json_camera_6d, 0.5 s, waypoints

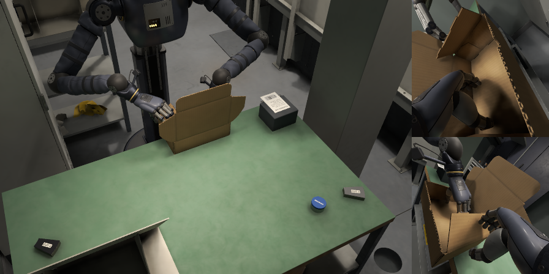R -163 -68 1521, 33 72 61, 89 -1 -46, 58, tips 15 11 125, 21 86 125, 4 82 125, -12 83 122, -28 86 109. L 6 -30 1617, 17 84 52, 76 -45 48, 81, tips 13 2 124, 20 -94 125, 4 -94 125, -13 -95 121, -27 -96 107. Base. Camera 1150, 0 -70 -71
{"right": {"position": [-0.163, -0.068, 1.521], "rotation": [0.324, -0.689, 0.648, 0.888, -0.013, -0.459], "gripper": 0.058, "thumb": [0.015, 0.011, 0.125], "index": [0.021, 0.086, 0.125], "middle": [0.004, 0.082, 0.125], "ring": [-0.012, 0.083, 0.122], "little": [-0.028, 0.086, 0.109]}, "left": {"position": [0.006, -0.030, 1.617], "rotation": [-0.632, -0.317, 0.707, 0.756, -0.450, 0.475], "gripper": 0.081, "thumb": [0.013, 0.002, 0.124], "index": [0.020, -0.094, 0.125], "middle": [0.004, -0.094, 0.125], "ring": [-0.013, -0.095, 0.121], "little": [-0.027, -0.096, 0.107]}, "base": [0.000, 0.000, 0.000]}

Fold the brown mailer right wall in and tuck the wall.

{"right": {"position": [-0.149, -0.043, 1.540], "rotation": [0.069, -0.589, 0.805, 0.931, -0.253, -0.264], "gripper": 0.055, "thumb": [0.015, 0.013, 0.125], "index": [0.022, 0.085, 0.125], "middle": [0.004, 0.080, 0.125], "ring": [-0.012, 0.080, 0.121], "little": [-0.028, 0.083, 0.109]}, "left": {"position": [0.010, -0.020, 1.628], "rotation": [-0.632, -0.324, 0.704, 0.753, -0.471, 0.460], "gripper": 0.078, "thumb": [0.015, 0.000, 0.124], "index": [0.021, -0.093, 0.125], "middle": [0.004, -0.094, 0.125], "ring": [-0.013, -0.095, 0.122], "little": [-0.028, -0.097, 0.106]}, "base": [0.000, 0.000, 0.000]}
